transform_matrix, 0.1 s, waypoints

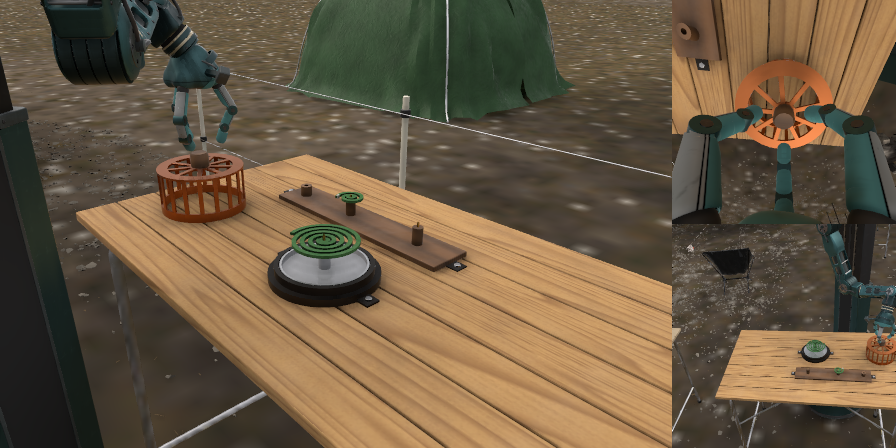R 34 411 139, 0 0 -100, -90 -44 0, 57, tips 0 -38 153, 31 18 152, -31 18 152. Base. Camera 453 -519 411, -16 90 -41, 98 17 0
matrix: 0.445 -0.896 0.004 0.034 -0.896 -0.445 -0.004 0.411 0.005 -0.002 -1.000 0.139; gripper: 0.057; thumb: 0.000 -0.038 0.153; index: 0.031 0.018 0.152; middle: -0.031 0.018 0.152
base: 0.000 0.000 0.000

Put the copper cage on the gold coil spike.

matrix: 0.448 -0.894 -0.003 0.029 -0.894 -0.448 0.003 0.415 -0.004 0.002 -1.000 0.131; gripper: 0.058; index: 0.033 0.019 0.153; middle: -0.032 0.019 0.153
